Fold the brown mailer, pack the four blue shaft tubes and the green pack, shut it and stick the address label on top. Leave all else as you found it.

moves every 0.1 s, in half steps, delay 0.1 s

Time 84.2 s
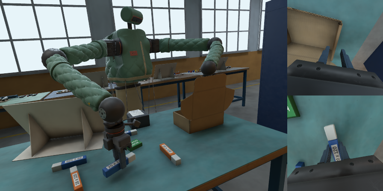C513 R468588373501600500568499426025e382484455 L596572475505599487594500535036e648477590

R500408503
R503442503
hold
hold
hold
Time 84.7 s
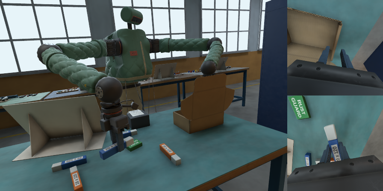C513 R468573373501600500568500426025e378477455 L596572475505599487594500535036e648477590

R525494539498488501500e522500492
R551492577498476501500e516498494
R566490596500470500500e522504492
R563494593500470500500e526510491
R563496593500470500500e526504491
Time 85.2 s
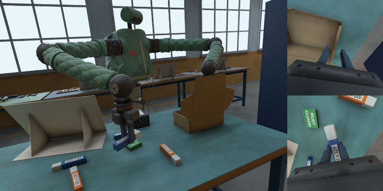C513 R478573387500600500579500439025e377476455 L597572475505599487594500535036e648477590

R562498591500472500500e532506489
R563496593502470499500e537512488
R565494592502470499500e541508487
R565496594500470500500e545510486
R563494593500470500500e550508485
